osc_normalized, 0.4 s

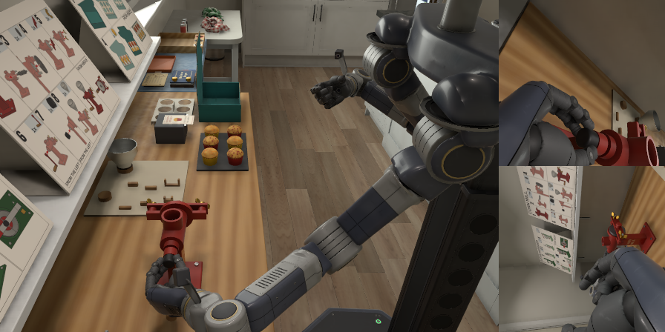R 220 -218 385, 7 87 48, 90 15 -41, 29, tips 15 16 124, 15 77 125, 7 43 74, -10 40 66, -21 39 60. L 573 230 166, 13 -99 -10, -88 -16 44, 16, tips 15 -31 124, 24 -61 126, 5 -63 126, -10 -43 56, -22 -42 51. Base. Camera 408 818 781, 1 -84 -54, -100 -3 2

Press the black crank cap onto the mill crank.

[-0.001, 0.003, 0.001, 0.000, 0.000, 0.000, 0.40, 0.000, 0.000, 0.000, 0.000, 0.000, 0.000, 0.000, 0.000, 0.000, 0.000, 0.000, 0.000, 0.000, 0.000, 0.000, -0.005, 0.014, -0.001, 0.000, 0.000, 0.000, 0.37, -0.002, 0.050, 0.002, 0.003, -0.071, 0.002, 0.000, -0.069, 0.003, 0.002, 0.003, 0.016, -0.004, 0.001, 0.009, 0.000, 0.001, 0.001]
